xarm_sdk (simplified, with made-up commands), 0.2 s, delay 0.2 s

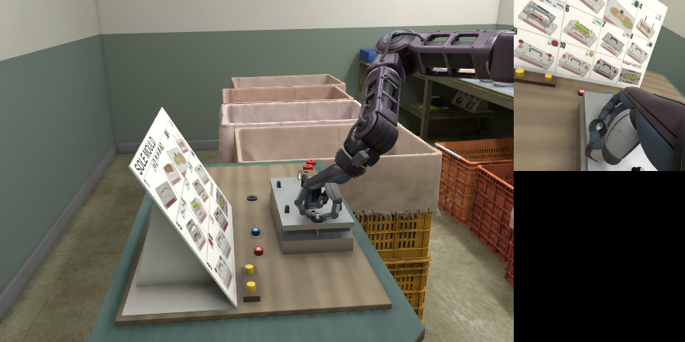R 457 -90 76, 4 28 -96, 97 -22 -3, 11, tips 14 22 91, 15 54 92, 5 36 57, -8 35 51, -18 34 46. Base. Camera 367 758 483, 22 -91 -34, -97 -23 -2
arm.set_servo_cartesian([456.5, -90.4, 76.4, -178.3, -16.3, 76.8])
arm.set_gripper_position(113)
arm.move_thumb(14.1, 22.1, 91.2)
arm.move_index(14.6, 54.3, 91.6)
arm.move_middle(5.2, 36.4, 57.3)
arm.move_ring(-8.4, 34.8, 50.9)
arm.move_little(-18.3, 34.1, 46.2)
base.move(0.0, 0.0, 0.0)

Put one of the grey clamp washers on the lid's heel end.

arm.set_servo_cartesian([457.4, -90.1, 76.0, -178.3, -16.3, 76.8])
arm.set_gripper_position(90)
arm.move_thumb(14.1, 23.1, 91.2)
arm.move_index(14.6, 53.3, 91.6)
arm.move_middle(5.2, 36.4, 57.5)
arm.move_ring(-8.2, 34.9, 51.0)
arm.move_little(-18.1, 34.1, 46.2)
base.move(0.1, -0.2, 0.0)
